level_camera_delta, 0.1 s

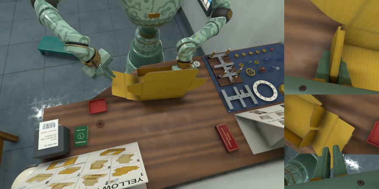R -120 601 378, 41 91 -1, -65 28 -71, 7. L 226 732 394, 7 85 -53, -99 2 -11, 10. Base. Camera 757, 2 90 44, 100 -2 0

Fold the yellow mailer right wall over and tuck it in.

R468528483510542485493 L503506498497500499498 B500500500
